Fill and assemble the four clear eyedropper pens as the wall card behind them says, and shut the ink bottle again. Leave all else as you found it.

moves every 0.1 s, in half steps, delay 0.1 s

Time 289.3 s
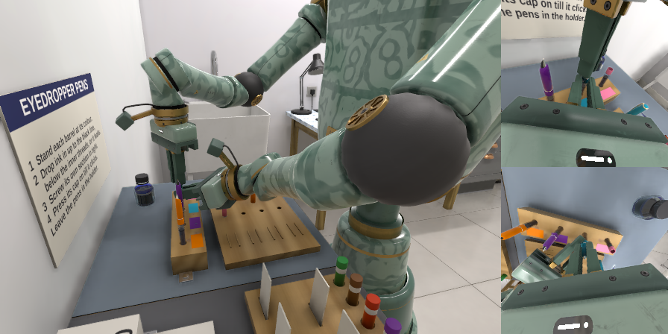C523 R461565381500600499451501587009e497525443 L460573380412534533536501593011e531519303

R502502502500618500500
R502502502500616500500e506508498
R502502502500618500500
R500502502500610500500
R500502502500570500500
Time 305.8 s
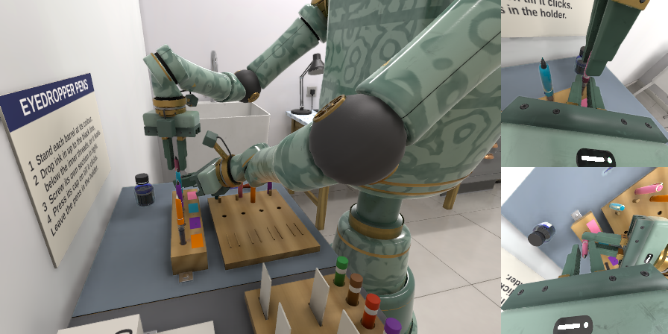C523 R457564396500600500599500489017e495524456 L455573395412535533536500593011e526522317

hold
R500500502500550500483
R500500502500600500500e500498502
R500500500500618500500
R498500500500618500500
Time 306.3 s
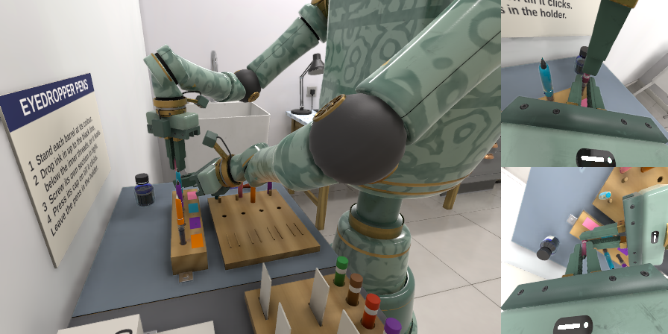C523 R457564396500600500576500435009e495524456 L455573395412535533536500593011e526521317

R498500502500618500500e498498504
R498500502500618502500
R498500502500618502500
R498502502500618500500
R496502502502618500500e498498500
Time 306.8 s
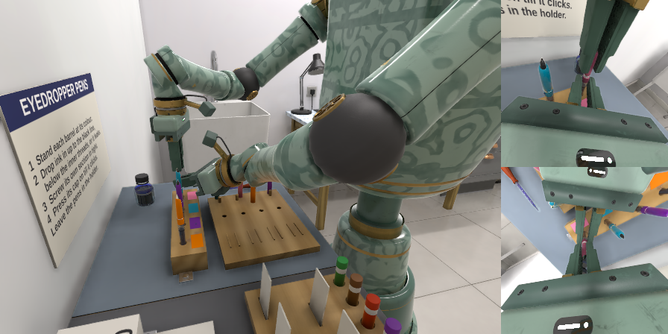C523 R458564396501600499475499403009e494522457 L455573395412535533536500593011e526521317

R496502502502618500500
R498502504502618502500
R498502504502620502500e500498504
R498502504502618500500
R498502504500616500500
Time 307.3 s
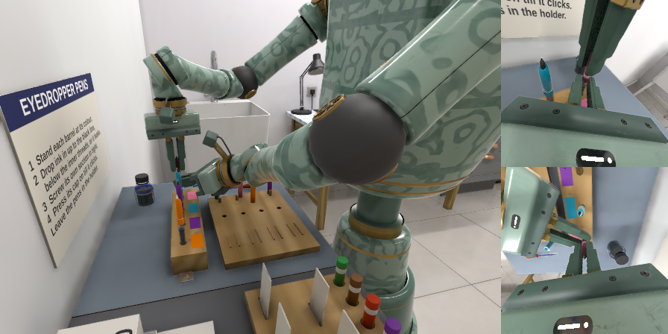C523 R457564396501600499402501481009e493521457 L455573395412535533536501593011e526521317

R498502504500618502500
R498502504502618500500e498498502
R498502504502618500500
R498502504502618500500
R500502504500616500500e500498504
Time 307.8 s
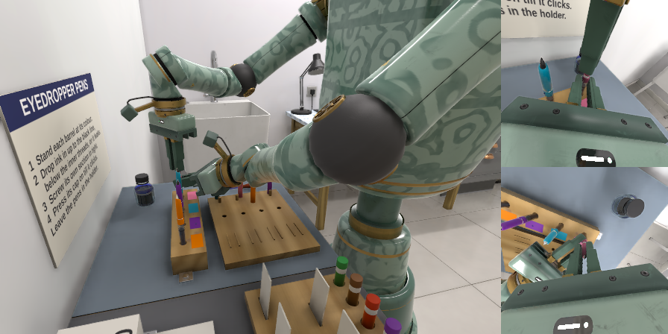C523 R457564396501600500440501580009e492520458 L455573395412534533536501593011e526522317

R500502504500616502500
R500502502502618502500
R500502502502620500500
R500502502500618500500e498500504
R500502502500608500500
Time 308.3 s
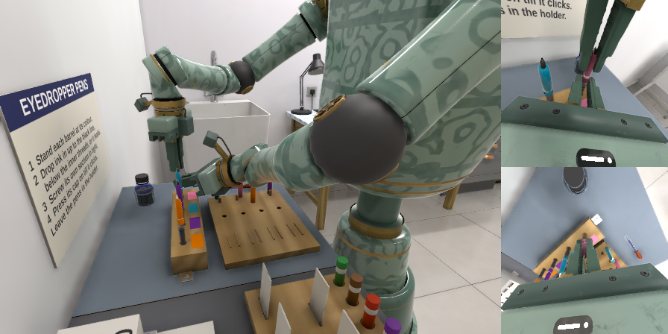C523 R457564396500600500545500589009e491519459 L455573395412534533536500593011e526522317

R500502502500568502500
R498502500500524502500
hold
hold
R500502500500450500510
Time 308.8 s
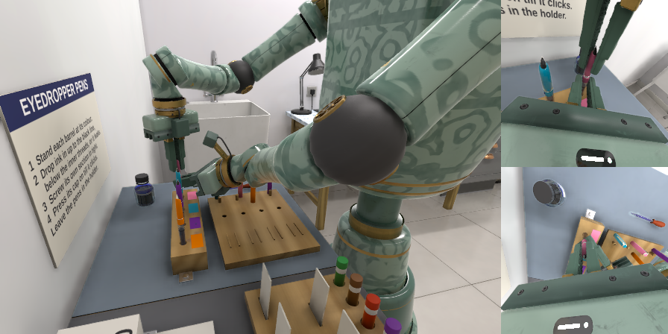C523 R457564396500600500571500571009e491518459 L455573395412534533536500593011e526522317

R500502500500400500508e508508498
R500502502500382500500
R498498500498382500500
R498500500500382500500e504508496
R500500500500384500500
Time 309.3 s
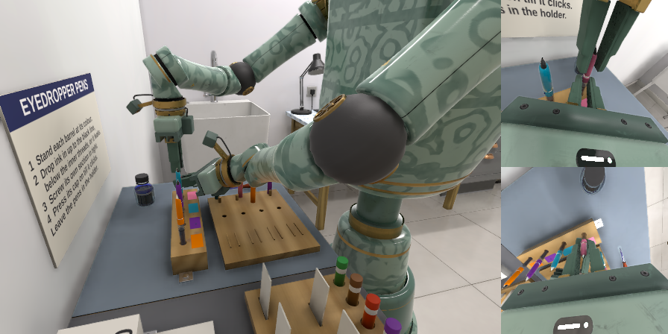C523 R457564396500600500485501599017e492519459 L455573395412535533536500593011e526521317

R500500500500382500500
R498500500500382500500
R500500500500382500500e506506494
R500500500500382500500
R500500502500384500500
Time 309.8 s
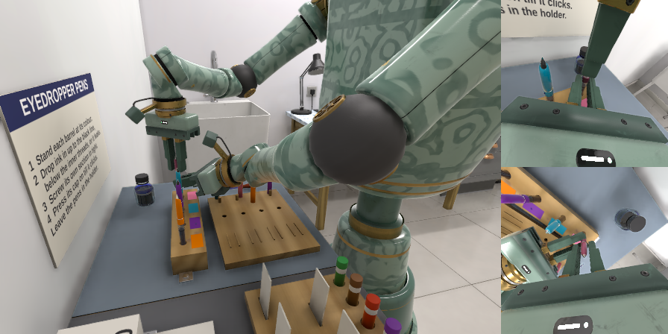C523 R457564396500600500402500518017e493521458 L455573395412535533536500593011e526521317

R500500502500384500500e504506496
R498500500500382500500
R498502500500382500500
R500500500500382500500
R500500500500382500500e504508496
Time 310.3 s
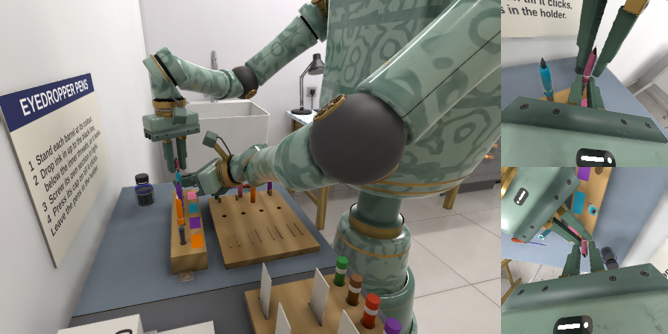C523 R457565396500600500440500420017e494522457 L455573395412535533536500593011e526521317

R498500500500382500500
R500500500500382500500
R500498500500382500500e504504496
R500500500500382500500
R498500500500382500500
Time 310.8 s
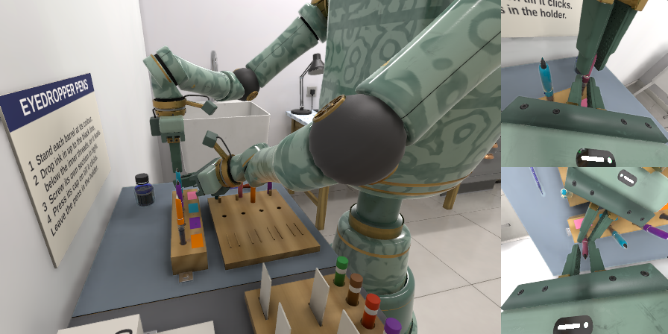C523 R457564396500600500546500411017e495523456 L455573395412535533536500593011e526522317

R498500502500384500500e504504498
R500500502500384500500
R500502500500390500500
R498502500500432498500
R500500500500476498500
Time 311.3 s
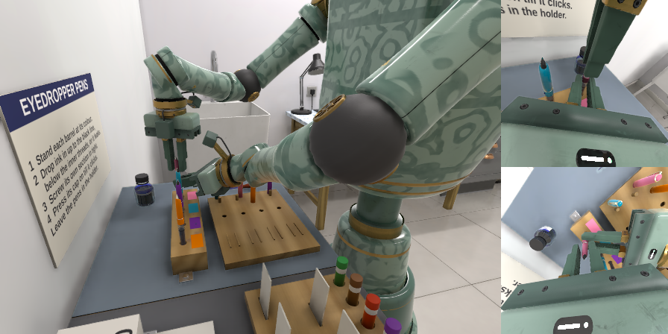C523 R457565396500600500599500484017e495524456 L455573395412535533536500593011e526521317

hold
hold
R498500502500552500483e504504498
R498500500500600500500
R498502500500618502500
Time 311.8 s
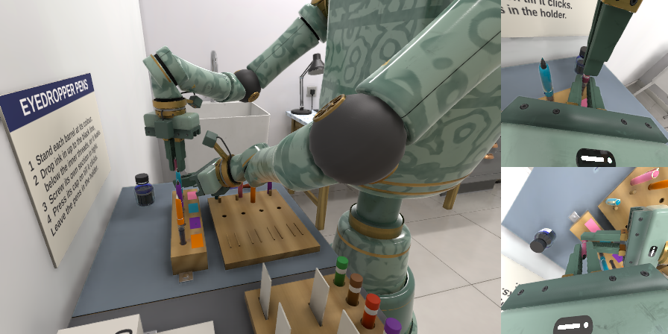C523 R457564396501600500589499454009e495524456 L455573395412535533536500593011e526521317

R498502502500620502500
R498502502500618500500e500500502
R496502502500618500500
R496502502500620502500
R496502502502618502500
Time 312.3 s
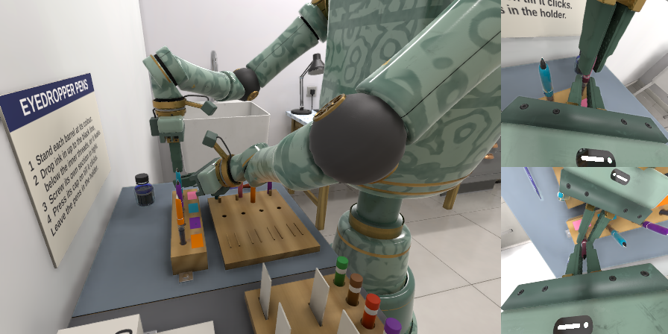C523 R457564396501600499497499400009e494523457 L455573395412535533536500593011e526521317

R496502504502620502500e500500502
R496502504500618502500
R496502504500618502500
R498502504502618500500
R498502504502618500500e498498500
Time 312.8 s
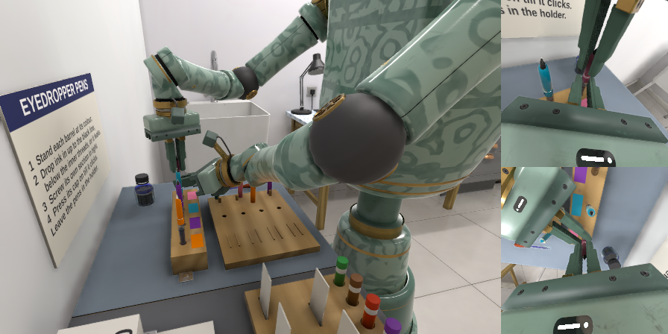C523 R457565396500600499409500459009e494522457 L455573395412535533536501593011e526521317

R498502504502620500500 L498504498502500500500
R498502504502618502500
R498502504502618502500e500500504
R498502504500618500500
R498502504500620500500
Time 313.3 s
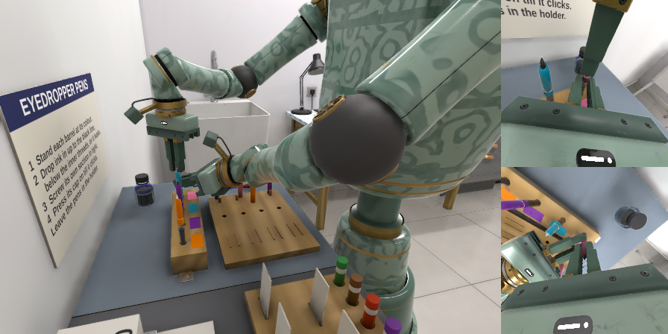C523 R457565396501600499423501564009e493521458 L455573395412534534536501593011e526522317

R500502504502618502500
R500502504502618502500e500500502
R500502504500620500500
R500502502500618500500
R500502502500618500500
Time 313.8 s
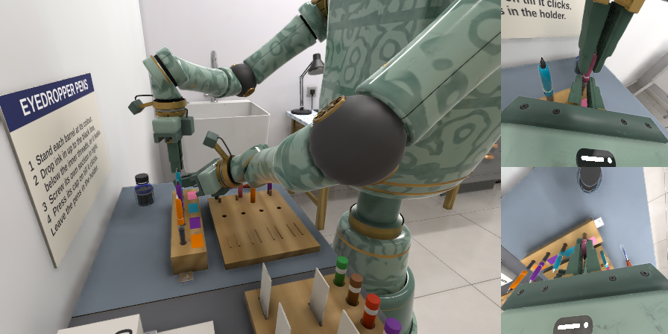C523 R457565396501600500525500597009e492520459 L455573395412534534536500593011e526522317

R500502502500610502500e500500502
R498502502502568502500
hold
R498502502500504500500
hold
